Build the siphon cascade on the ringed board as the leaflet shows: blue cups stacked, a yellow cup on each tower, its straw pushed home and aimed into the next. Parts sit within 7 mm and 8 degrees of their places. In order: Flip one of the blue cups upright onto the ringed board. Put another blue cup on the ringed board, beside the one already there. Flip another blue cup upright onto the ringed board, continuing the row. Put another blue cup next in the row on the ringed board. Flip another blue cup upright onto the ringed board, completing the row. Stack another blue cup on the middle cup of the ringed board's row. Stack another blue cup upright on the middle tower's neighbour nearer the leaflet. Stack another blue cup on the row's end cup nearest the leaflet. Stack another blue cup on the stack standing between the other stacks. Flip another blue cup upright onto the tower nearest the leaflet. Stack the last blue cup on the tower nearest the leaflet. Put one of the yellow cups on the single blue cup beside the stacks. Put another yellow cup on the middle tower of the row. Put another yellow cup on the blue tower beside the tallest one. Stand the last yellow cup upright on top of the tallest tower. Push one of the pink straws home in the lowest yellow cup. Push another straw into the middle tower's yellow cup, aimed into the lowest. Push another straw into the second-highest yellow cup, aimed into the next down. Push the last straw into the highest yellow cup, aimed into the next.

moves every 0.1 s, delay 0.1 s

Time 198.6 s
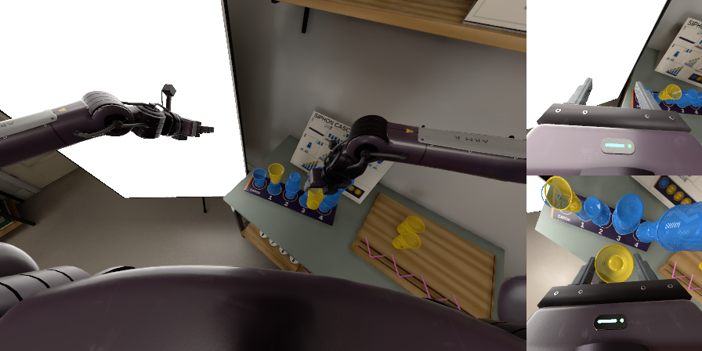C556 R542632327497597522600504497069e610545278 L442605374529566570593500462078e373543270

R488484540499519498500e458478531
R494486536499517497500e462476523
R496494525500511498500e470485516
R496501513501505499500e482493509
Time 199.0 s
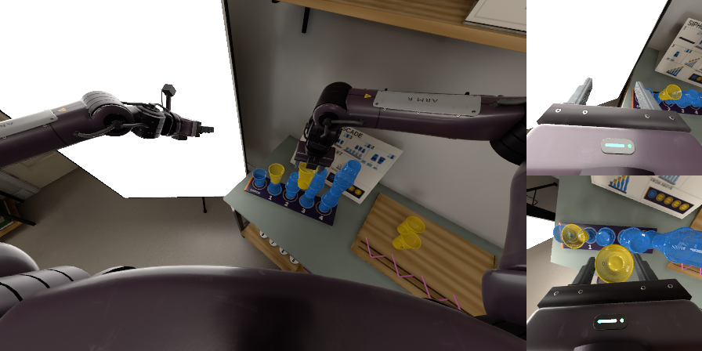C556 R537626344507598520596500470069e593536291 L442605374529566570593500462078e373543269

R499502504
R501500500
R502500499
hold
